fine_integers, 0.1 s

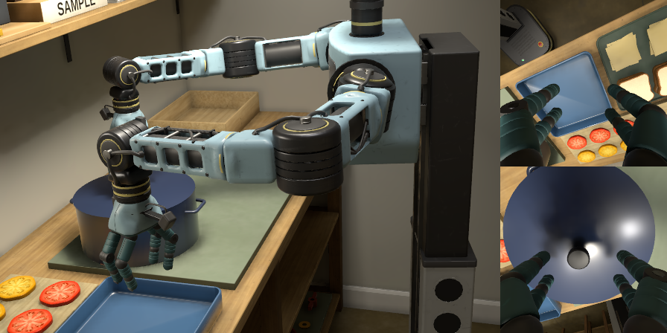R 587 -88 211, 1 0 -100, -55 -84 0, 85, tips 18 -51 131, 19 51 131, -19 50 131, -19 -51 131. L 450 389 209, 0 0 -100, 59 81 0, 61, tips 19 38 131, 19 -39 131, -19 -39 131, -19 38 131. Base. Camera 142 1362 777, 11 -92 -37, -99 -9 -6
58736,-8833,21104,30116,-8938,87,8549,1843,-5090,13078,1857,5079,13098,-1857,5040,13085,-1857,-5085,13109,44976,38928,20859,9705,29843,-20,6089,1884,3841,13061,1857,-3868,13098,-1857,-3852,13111,-1857,3842,13070,0,0,0

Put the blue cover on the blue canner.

56372,-14182,24030,30105,-8928,36,8535,1847,-5068,13081,1857,5045,13102,-1857,5033,13093,-1857,-5076,13117,44956,38887,20891,9702,29841,-16,6117,1884,3859,13062,1857,-3888,13098,-1857,-3873,13111,-1857,3809,13072,-11,12,4
